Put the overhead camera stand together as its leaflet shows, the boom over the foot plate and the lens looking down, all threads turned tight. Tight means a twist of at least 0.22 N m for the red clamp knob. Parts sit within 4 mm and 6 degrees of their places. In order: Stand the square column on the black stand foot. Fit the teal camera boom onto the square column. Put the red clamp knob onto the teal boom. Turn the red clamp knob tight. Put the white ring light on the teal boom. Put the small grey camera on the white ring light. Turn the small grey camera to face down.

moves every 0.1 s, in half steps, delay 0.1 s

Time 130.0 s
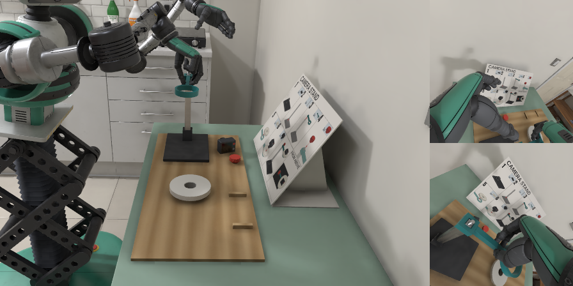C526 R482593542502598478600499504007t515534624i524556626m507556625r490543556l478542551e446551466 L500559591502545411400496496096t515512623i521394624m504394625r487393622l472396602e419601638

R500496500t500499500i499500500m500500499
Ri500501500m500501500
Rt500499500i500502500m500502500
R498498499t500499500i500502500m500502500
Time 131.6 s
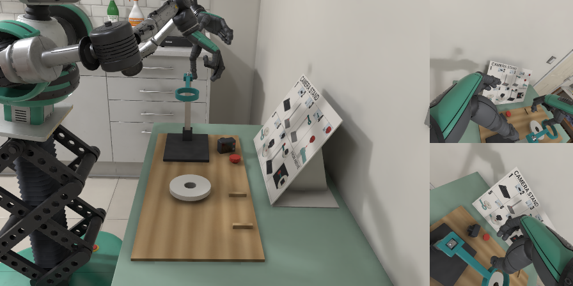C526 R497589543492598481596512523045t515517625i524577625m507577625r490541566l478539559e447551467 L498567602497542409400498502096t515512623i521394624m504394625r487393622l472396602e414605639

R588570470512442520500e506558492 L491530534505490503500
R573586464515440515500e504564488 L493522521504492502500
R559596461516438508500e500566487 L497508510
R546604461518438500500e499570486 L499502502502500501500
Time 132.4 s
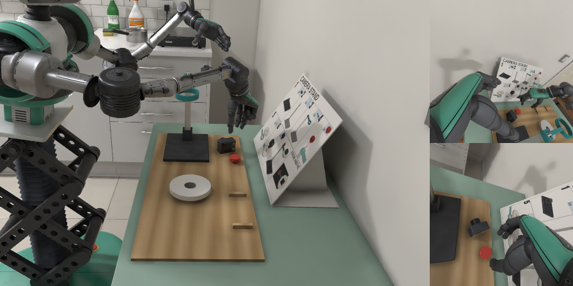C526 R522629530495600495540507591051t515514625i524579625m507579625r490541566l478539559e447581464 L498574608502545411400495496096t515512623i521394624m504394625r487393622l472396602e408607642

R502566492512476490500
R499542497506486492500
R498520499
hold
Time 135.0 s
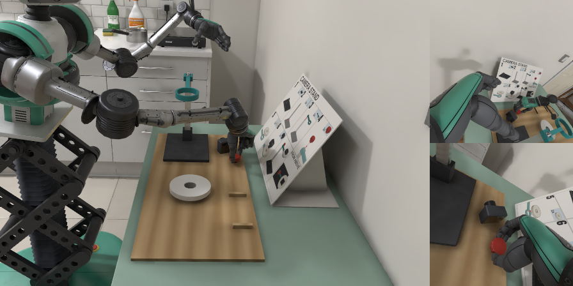C526 R522649529500600500529500596031t515525624i524570625m506570625r490541560l479540555e445592466 L498574608502545411400495496096t515512623i521394624m504394625r487393622l472396602e408607642

R496424507504492502500e508464493
R489406512503486504500r500501497l500501498
R480392521504478505500
R471384530507468504500
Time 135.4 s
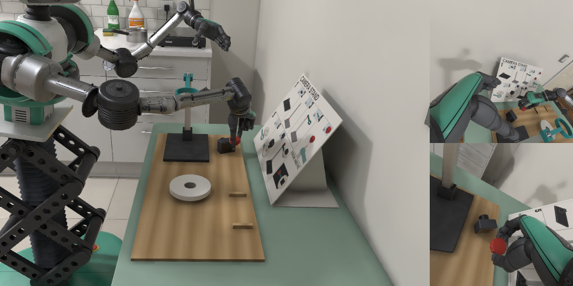C526 R520629531498600502520498598031t515524624i524570625m507570625r490541557l478541552e447583465 L497574608502545411400495496096t515512623i521394624m504394625r487393622l472396602e408607642

R461380536508462502500r499501499l500501498
R451380542509458500500e513452523
R443384547507454499500e511450531
R433394553505450498500e509454539
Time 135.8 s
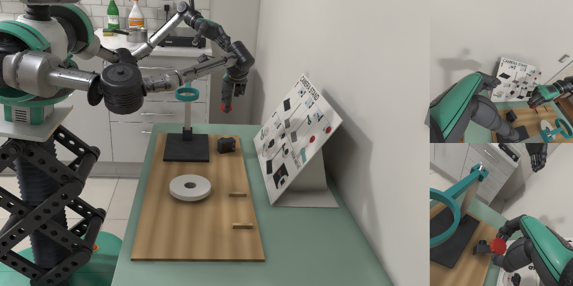C526 R510604540496600507490493599031t515524624i524570625m507570625r490542556l478542551e449573470 L497574608502545411400495496096t515512623i521394624m504394625r487393622l472396602e408607642

R426402558504446497500e504458543
R419414559503446495500
R416430560498448495500
R421452555497454494500
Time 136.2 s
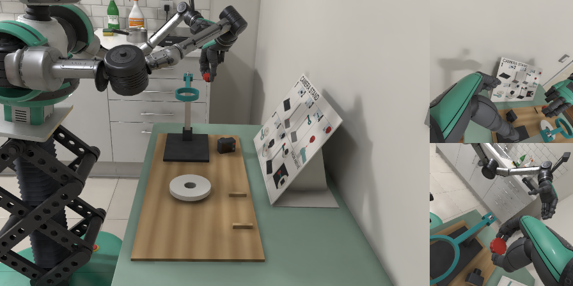C526 R496587551497600508457492590031t515524624i524570625m507570625r490542556l478542551e450567476 L497574608502545411400495496096t515512623i521394624m504394625r487393622l472396602e408607642

R430472551494460494500
R445492539493470496500t500514497r500501500
R461504527493480496500
R479508514496490498500
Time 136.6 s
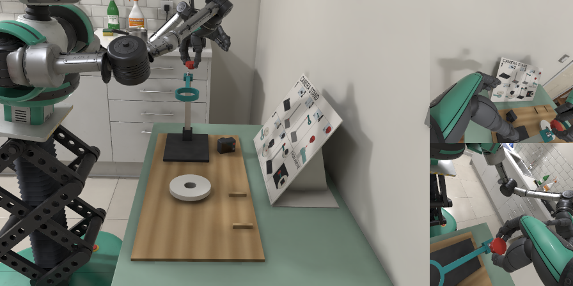C526 R483582560500600503435498576031t515524624i524570625m507570625r490542556l478542551e450564485 L497574608502545411400495496096t515512623i521394624m504394625r487393622l472396602e408607642

hold
hold
hold
hold
R500504500502500501500
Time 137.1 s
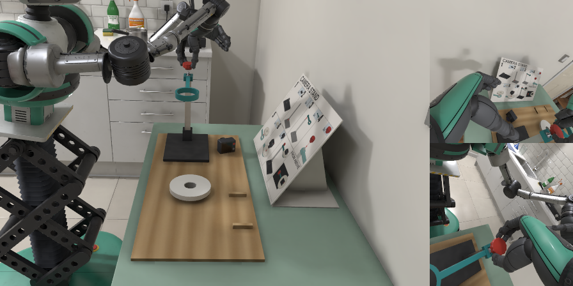C526 R481583561500600502433499574031t514524624i524570625m507570625r490543556l478542551e450564486 L497574608502545411400495496096t515512623i521394624m504394625r487393622l472396602e408607642

R501508498
R501510498503500499500
R501512498
R501512498
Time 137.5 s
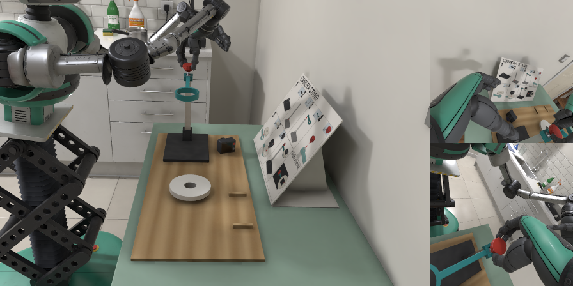C526 R481585561501600503432498574031t514524624i524570625m507570625r490543556l478542551e450566485 L497574608502545411400495496096t515512623i521394624m504394625r487393622l472396602e408607642

R500510500e499500493
R500508500
R500504500
hold
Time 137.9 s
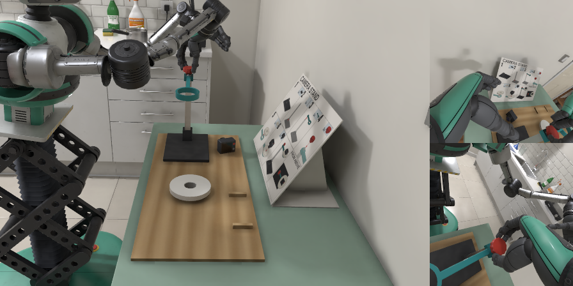C526 R481587561501600503433498574031t514524624i524570625m507570625r490543556l478542551e450566484 L497574608502545411400495496096t515512623i521394624m504394625r487393622l472396602e408607642

hold
R499502502497526501500
R499502502495554502500t502516496i499492498
R500500500495580502500
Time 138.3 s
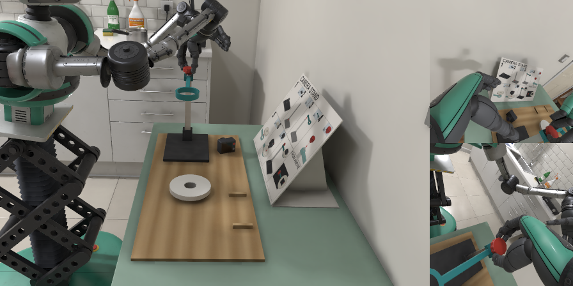C526 R481587561501600502442499582031t513524624i524570625m507570625r490543556l478542551e450566483 L497574608502545411400495496096t515512623i521394624m504394625r487393622l472396602e408607642

R500502500497598501500e492498417
R499502502500606500500
R497502501500606500500
R497502501500608500500
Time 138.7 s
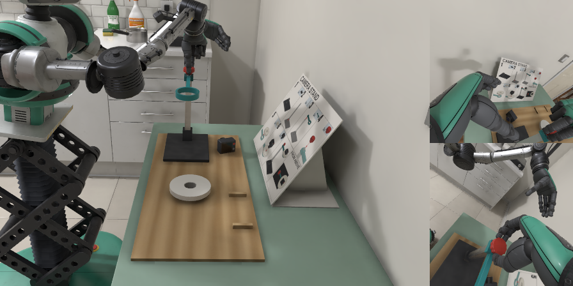C526 R481587561500600500518500598030t513524624i524569625m507570625r490543556l478542551e448565464 L497574608502545411400495496096t515512623i521394624m504394625r487393622l472396602e408607642

R499502502500608500500
R499502502500608500500
R499502502500608500500
R501502503500608500500e502450551
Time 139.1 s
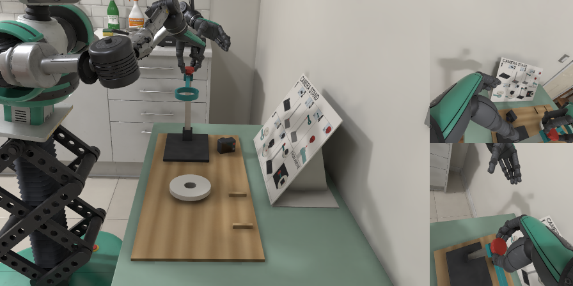C526 R481587562500600501582500558030t513524624i524569625m507570625r490543556l478542551e447556464 L497574608502545411400495496096t515512623i521394624m504394625r487393622l472396602e408607642

R502502501498608499500
R502500501497610501500t504516496m499492498
R499502502497610501500e496462597 Le502500501
R499502502497608501500e479434600
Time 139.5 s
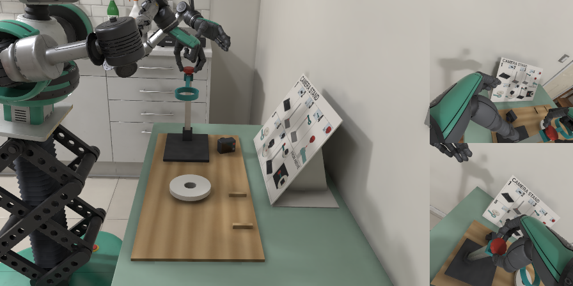C526 R481587562500600501599500483030t514524624i524569625m506570625r490543556l478542551e447548481 L497574608502545411400495496096t515512623i521394624m504394625r487393622l472396602e408607642

R498502499497606501500t503512497i499494498m500494498e465426599
R499500497497592501500t500504499i500498499m500498499e469456583
R500500500499568502500t499500500i500501500m500501500
R500500500500530500500t499499500m500502500
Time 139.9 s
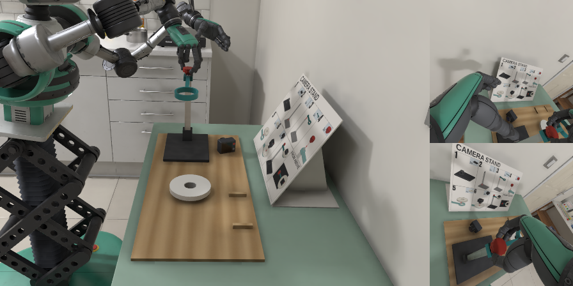C526 R481587562500600501572500430032t514523624i524570625m506570625r490543556l478542551e442538495 L497574608502545411400495496096t515512623i521394624m504394625r487393622l472396602e408607642

R499500497500498500500t500498500i500502500m500502500
R499500497500480500500t501498500i500503500m500502500
R498500499500478500500t501494500i500506500m500505500r500499501l500499501
R500498500500478500500m500505500r500498504
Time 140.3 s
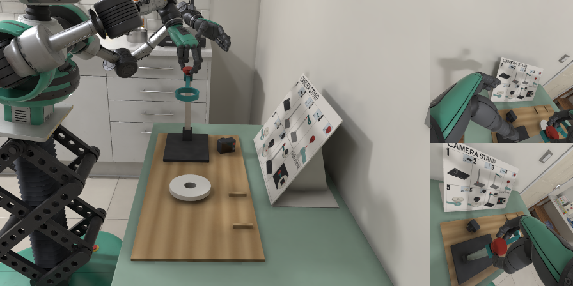C526 R481588561500600501574500432038t514520624i524573625m506574625r490543556l478541551e442539496 L497574608502545411400495496096t515512623i521394624m504394625r487393622l472396602e408607642

R500498500500472500500t501496500r500499503l500499504
R501500498500442500500r500499507l501499503e504490450
R499500497500410500500r500499505l501499506
R497498496500392500500r500500504
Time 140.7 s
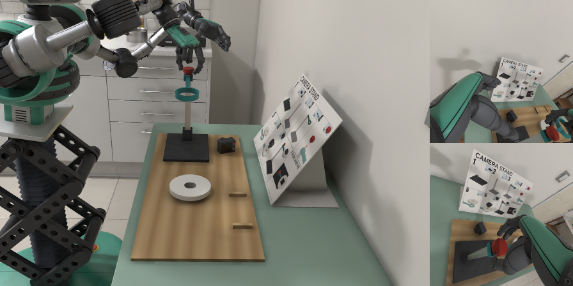C526 R481588562500600500595500468045t515517624i524577625m506577625r490541563l478540555e443537485 L497574608502545411400495496096t515512623i521394624m504394625r487393622l472396602e408607642

R499498497502388501500r500500502l500499504e503520395
R500500500502388501500r500500502l500500502
R500500500502388501500
R500500500503390499500l501500501e501548435
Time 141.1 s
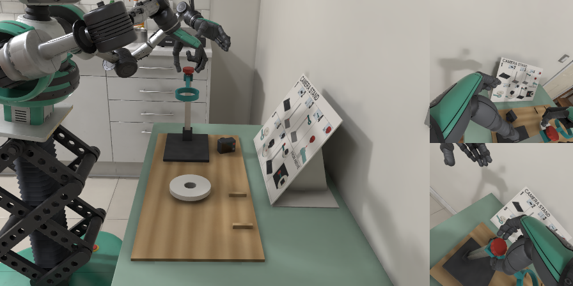C526 R481588561499600500588501547046t515516624i524577625m506577625r490540566l478539559e444544465 L497574608502545411400495496096t515512623i521394624m504394625r487393622l472396602e408607642

R501498498503392499500
R501498498502394501500
R503500499502394501500
R503500499502392501500
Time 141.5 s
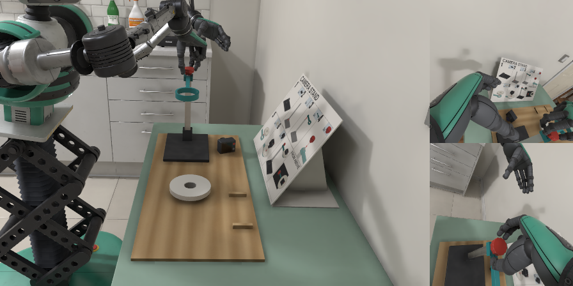C526 R481587561500600500531500595046t515516624i524577625m506577625r490540566l479539560e446555461 L497574608502545411400495496096t515512623i521394624m504394625r487393622l472396602e408607642

R503500499502388501500t500502500i499499500m500499500
R500500500502386501500t500505500i499496500m500496500e520526583
R499500502503388499500
R499498502501404498500t500504500i500496500m500496500
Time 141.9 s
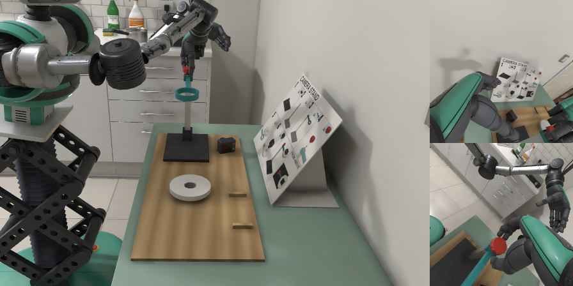C526 R481587561500600501452499588039t515520624i523574625m506574625r490540566l479539560e450562476 L498574608502546411400495496096t515512623i521394624m504394625r487393622l472396602e408607642

R499500502500424500500t500504500i500496500m500496500
R500498500498454499500t500504500m500496500
R498500499498480499500t500504500i500496500m500496500
R499500497t500499500i500501500m500496500
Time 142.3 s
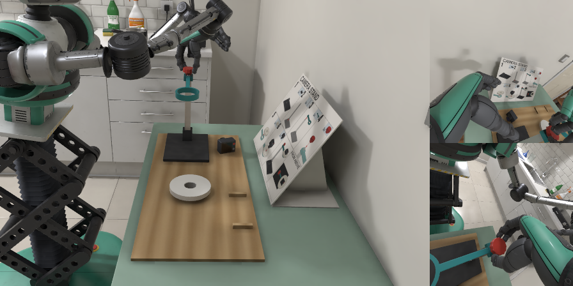C526 R481588561500600501423499564033t515522625i523571625m506570625r490540566l479539560e449561489 L497574608502545411400495496096t515512623i521394624m504394625r487393622l472396602e408607642

Rt500503500i500499500m500499500
Rt500510498i500497499m500497499r500500498l500500498
R500500500500514500500t501514497i500494499m500496498r500500497
R500500500500538500500t500510497i500496499l501500497e502504449
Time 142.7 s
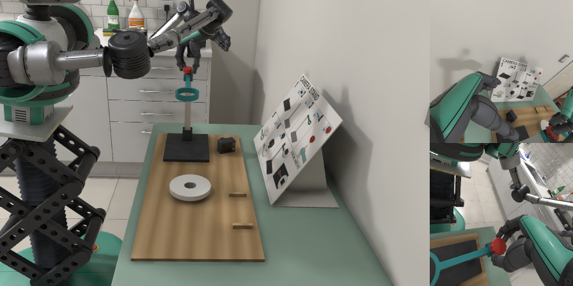C526 R481588561500600500425500567031t515524624i524570625m506570625r490540564l479539558e449561488 L497574608502545411400495496096t515512623i521394624m504394625r487393622l472396602e408607642

R501500498500568500500t501511497i499495499m500495498r500500497
R499500497498594499500i499494499m500494498r500500497l501501497e495498398
R498500499500610500500t503513497m500493498
R497500501501614498500t503515497i499493499m500492498r500500497l500500498
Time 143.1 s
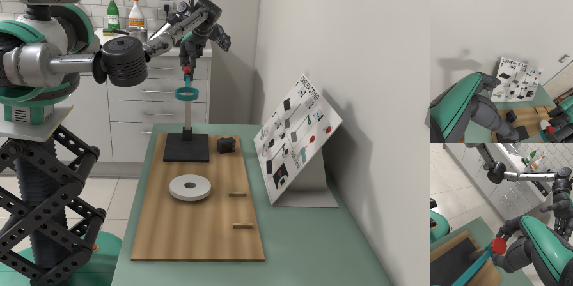C526 R481588561500600499468501595031t514524624i524570625m506570625r490540561l479540555e450562475 L497574608502545411400495496096t515512623i521394624m504394625r487393622l472396602e408607642

R498500504501614498500l500500498e477456431
R498500504500610500500r500501497l500500498
R499500502502608501500i499493498l500501498
R499500502500610500500
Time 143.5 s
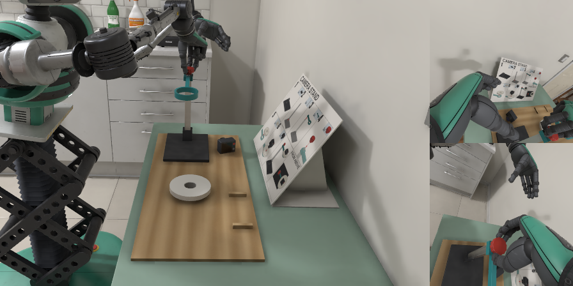C526 R481588561500600500546500589030t515525624i524570625m506570625r490541558l479540553e446554461 L497574608502545411400495496096t515512623i521394624m504394625r487393622l472396602e408608642

R499500502500612500500r500501498l500501499e490434540
R499500502500616500500
R499500502500618500500
R501500503498618499500r499501499l500501499e495462604
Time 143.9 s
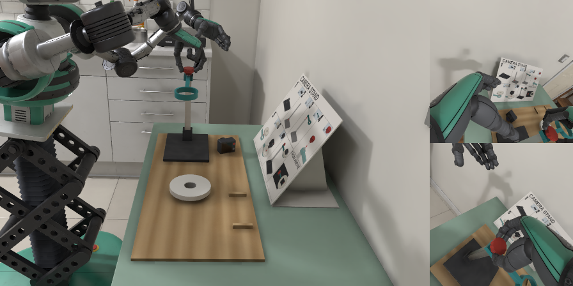C526 R481588562500600501596500527030t515524624i524570625m506570625r490542557l478541552e443541467 L497574608502545411400496496096t515512623i521394624m504394625r487393622l472396602e408607642

R501500503497618501500
R500500500497620501500
R498500499497616501500t502512497i499495499m500494498e489506610
R498500499499598502500t501504499i500498499m500498499
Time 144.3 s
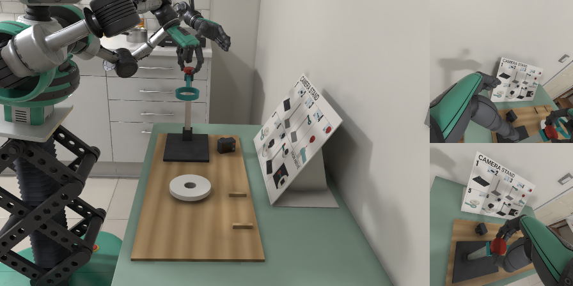C526 R481588562500600501583500445030t515524624i524570625m506570625r490542556l478542551e442536489 L497574608502545411400495496096t515512623i521394624m504394625r487393622l472396602e409608642

R497500501499572502500t500499500i500501500m500501500
R498500499499518502500t500499500i500501500m500501500
R498500499500464500500t500498500i500502500m500502500
R497498496500422500500t500498500i500503500m500502500e505476430
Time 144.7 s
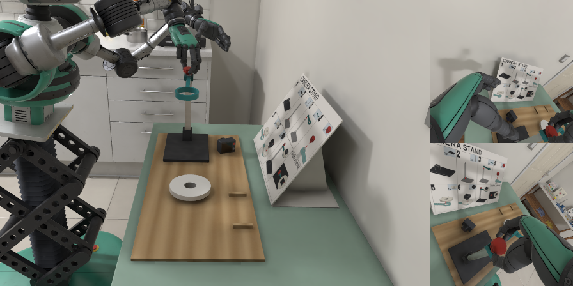C526 R481588562500600501560501420034t515523624i524571625m506571625r490542556l478542551e441539501 L498574608502545411400495496096t515512623i521394624m504394625r487393622l472396602e408607642

R497498496500400500500t500494500i500506500m500506500r500499502l500499501
R499498497500392500500l501498503
R498502499500390500500i499503500r500498506l501498506e507510397
R500500500502390501500r500499504l500500504
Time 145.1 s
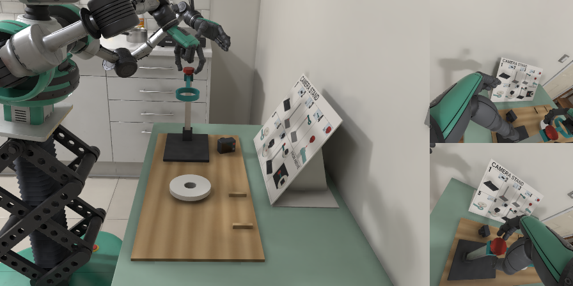C526 R481588561500600500599500490045t515517624i524577625m506577625r490541559l478540554e443537479 L497574608502545411400495496096t515512623i521394624m504394625r487393622l472396602e408607642

R500498500502392501500l500499502
R501498498502392501500r500500502l500500502e503546418
R499500497502392501500
R500500500503392499500r500500502e506554455
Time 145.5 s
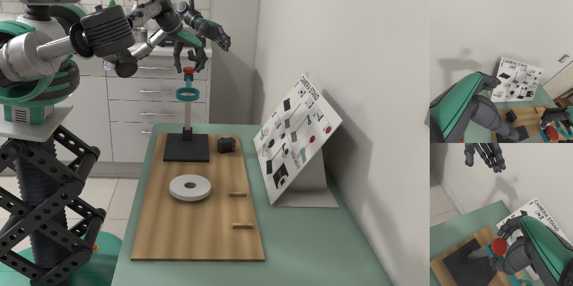C526 R481588561500600499583500556046t515516624i523577625m506577625r490540562l478540557e444543465 L497574608502545411400495496096t515512623i521394624m504394625r487393622l472396602e408607642

R503500499502394501500r500500502l501500502
R503498499502394501500r500500502
R502500501501392503500r500500502
R502500501502390501500r500500502l500499501
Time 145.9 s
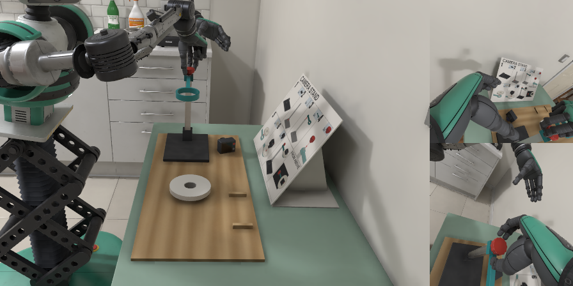C526 R481588561501600500520500598046t515516624i523577625m506577625r490540565l479540559e446554460 L497574608502545411400495496096t515512623i521394624m504394625r487393622l472396602e408607642

R500500500502390501500t500502500i500499500m500498500e517528575
R500500500502390501500t500505500i500496500m500495500
R499498502500392500500
R499500502500406500500t500504500i500496500m501496500
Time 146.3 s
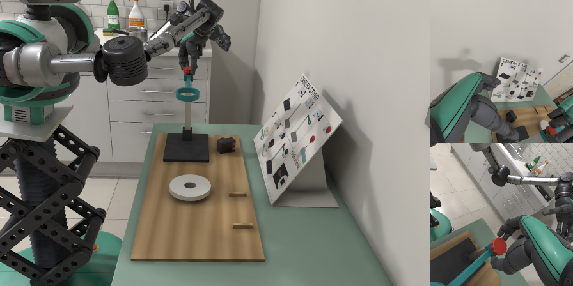C526 R481588561500600501444499583041t515519624i523575625m506574625r490540566l478539560e450561476 L497574608502546411400495496096t515512623i521394624m504394625r487393622l472396602e408607642

R499500502500428500500t500504500i500497500m501496500e491476595
R498500499498458499500i500497500m500496500
R499498497499484497500t500504500i500497500m500495500
Rt500499500i500497500m499500500
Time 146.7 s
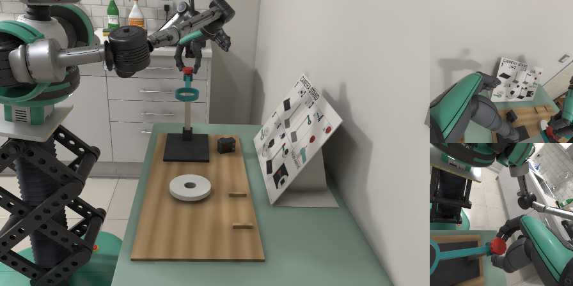C526 R481588561500600501414499551033t515522624i523571625m506570625r490540566l478539560e448558495 L497574608502545411400495496096t515512623i521394624m504394625r487393622l472396602e408607642

Rt500505499i500499500m500498499
Rt501512497i500497499m500495498r500500497l501501498
Rt501518496i499494499m500492498
Ri499493499m500492498r500500497l501501497
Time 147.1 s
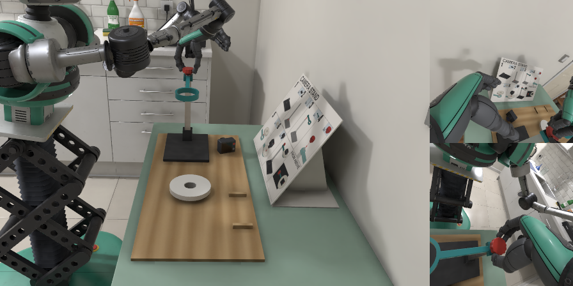C526 R481588561500600501414500551031t515524624i524571625m506569625r490540564l479539558e448558495 L497574608502545411400495496096t515512623i521394624m504394625r487393622l472396602e408607642

R501498498i499492498m500491497r500500497l501500497
hold
Rr500500497l500500498
Rr500500497l500500498
hold
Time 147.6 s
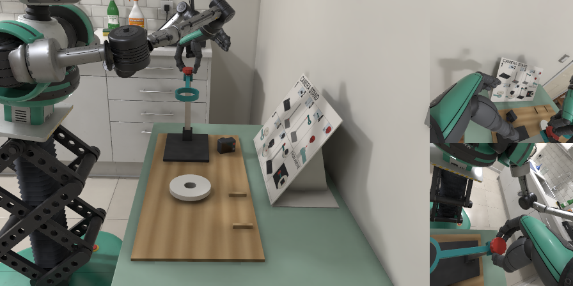C526 R481588561500600501414500551030t515525624i523571625m506569625r490540561l479540555e448558495 L497574608502545411400495496096t515512623i521394624m504394625r487393622l472396602e408607642

R499498497500512500500i499492499r500501497l500501498
R499498497500536500500
R500498500500564500500e508506416
R500498500500590500500r500501498l500501498
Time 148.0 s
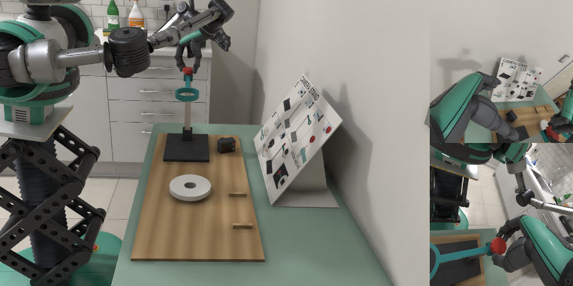C526 R481588561500600500424500565030t514525624i523571625m506569625r490541558l478541553e450559485 L497574608502545411400495496096t515512623i521394624m504394625r487393622l472396602e408607642

R498500499500606500500
R497498501500612500500e483484391
R497498501502610501500t503516496r500502499
R496498503502608501500
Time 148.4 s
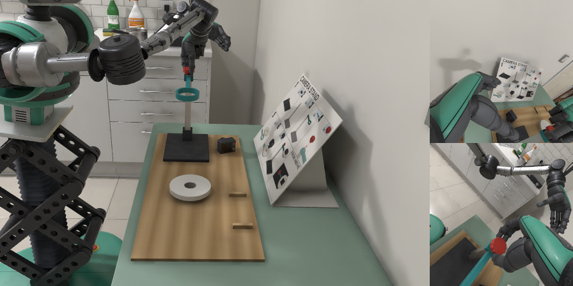C526 R482588561501600499479501598030t514524624i523570625m507569625r490542556l478541551e448558469 L498574608502545411400495496096t515512623i521394624m504394625r487393622l472396602e408607642

R496500503500606500500e476436460
R499500502501606498500
R499498502501606498500
R497498501500608500500
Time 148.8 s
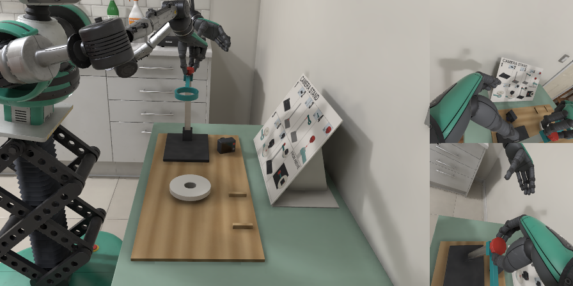C526 R481588561500600500553500585030t515524624i523570625m507569625r490543555l478542551e443546460 L497574608502545411400495496096t515512623i521394624m504394625r487393622l472396602e408607642

R499500502500612500500e489438564
R501500503500612500500
R501498503500612500500e491458597
R499500502497612501500
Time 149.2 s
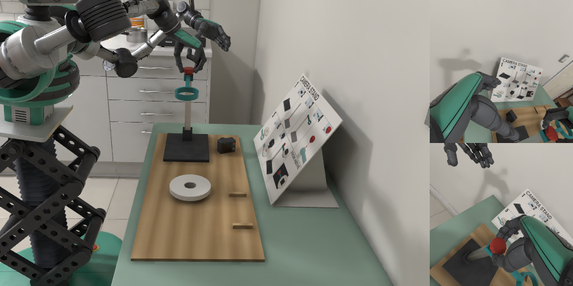C526 R481588561500600501598500522030t515524624i523570625m507569625r490543555l478542551e441534471 L497574608502545411400495496096t515512623i521394624m504394625r487393622l472396602e408608642

R499500502497612501500
R499498502499612502500e501520605
R497498501499606502500t502511498i500495499m500495499e510550592
R497500501499590502500t500502500i500499500m500499500
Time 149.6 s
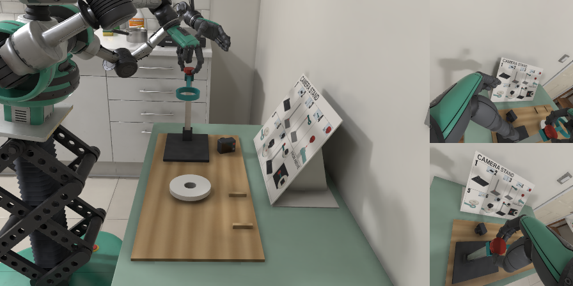C526 R481588562500600501577501436031t515524624i523571625m507569625r490543555l478542551e441536496 L497574608502545411400495496096t515512623i521394624m504394625r487393622l472396602e408607642

R496500498499558502500t500499500i500501500m500501500
R496500498499502502500t500499500i500502500
R496500498499452502500t501498500i500502500m500502500
R499500497500416500500t501498500i500503500m500502500
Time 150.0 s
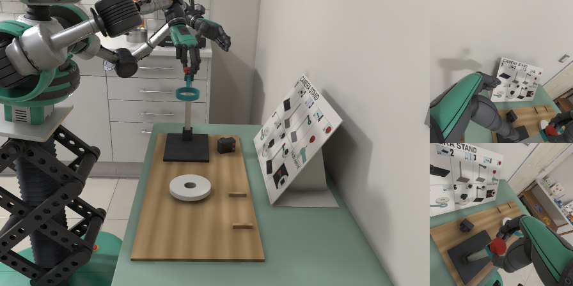C526 R481588562500600501556501417034t514522624i524572625m507571625r490543555l478542551e441539501 L498574608502545411400495496096t515512623i521394624m504394625r487393622l472396602e408607642

R499500497500396500500t500494500i500506500m500506500r500499502l500499501e508484404
R498500499500388500500t500495500i500505500r500496504l501497503
R498498499500388500500i500502500r500499505l501498505
R498498499502388501500r500499503e504524398
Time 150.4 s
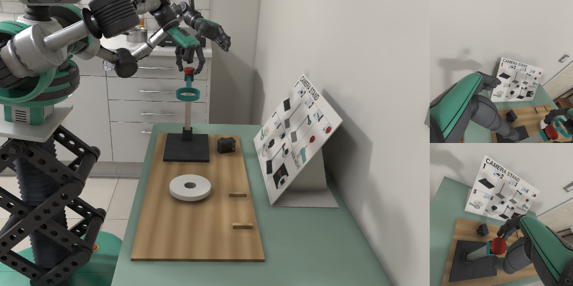C526 R481588561500600500598500482045t514517624i524578625m507576625r490541558l478539553e443538478 L497574608502545411400495496096t515512623i521394624m504394625r487393622l472396602e408608642

R499500497502388501500r500500506
R498500499502388501500l500501503e501546417
R501502498502388501500r500499505
R503498499502390501500l500500502
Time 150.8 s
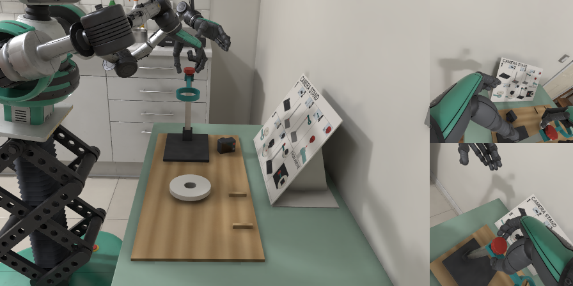C526 R481588561500600500580500560046t515517624i524577625m507577625r490540564l479540557e444546461 L497574608502545411400496496096t515512623i521394624m504394625r487393622l472396602e408607642

R503500499502392501500l500500502
R502500501502394501500
R502502501502394501500l500500501e519548537
R500500500502390501500
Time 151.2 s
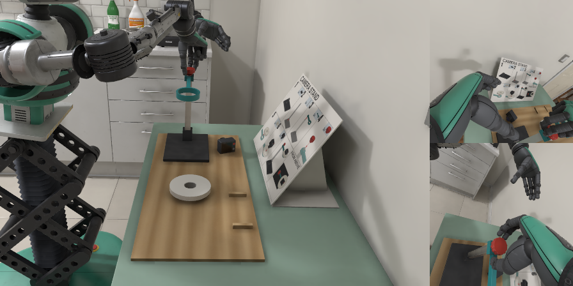C526 R481588561501600500515500599046t515516624i524577625m507577625r490540566l478540559e447558463 L498574608502545411400495496096t515512623i521394624m504394625r487393622l472396602e408607642

R500498500502388501500t500503500i500497500m500497500
R500500500500386500500t500505500i500495500m500495500l501499500
R499502502500390500500i500495500m500495500e503490622
R499500502500406500500t500505500i500495500m500495500
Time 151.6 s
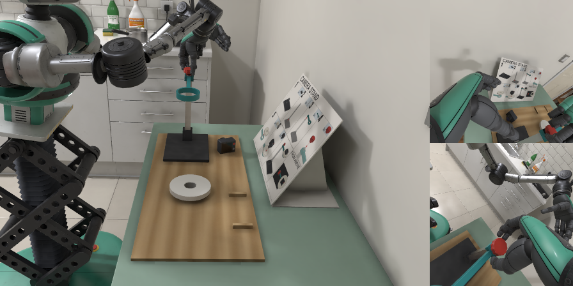C526 R482588561500600501447500585041t515519625i524575625m507574625r490540566l478539559e450562478 L498574608502546411400495496096t515512623i521394624m504394625r487393622l472396602e408607642

R500498500500428500500t500504500i500495500m500495500e485470596
R498498499498458499500t500504500i500495500m500495500
Rt500503499i500499499m500499499
Rt501510498i499496499m500497498r500501498l500501499
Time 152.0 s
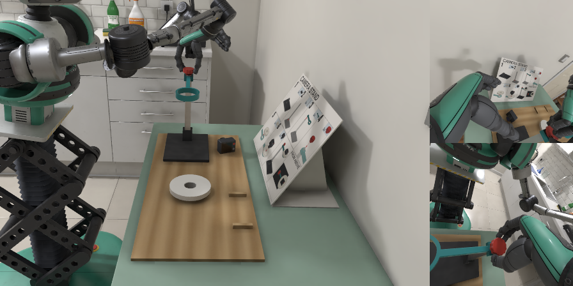C526 R481588561499600501411499545033t515522625i524570626m507569626r490540566l479539559e448557497 L497574608502545411400495496096t515512623i521394624m504394625r487393622l472396602e408607642

Rt501516496i499494498m500495497r500500497l500500497
R501498498500504500500t501517496i499491499m499492498
R500498500501526498500t501517496i499490498r500500497l501500497e508496459
R500498500499554497500m500491498r500500497
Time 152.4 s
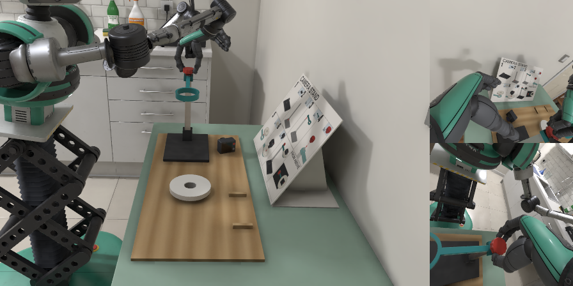C526 R481588561499600501411499546031t515524624i524570625m506570625r491540564l479539557e448557497 L498574608502545411400495496096t515512623i521394624m504394625r487393622l472396602e408607642

R499498497498584499500l501501498e510500392
R499498497500604500500t503517496m500492497r499500497l500500498
R498498499502614501500e488482378
R497498501502614501500r500500497l500500498
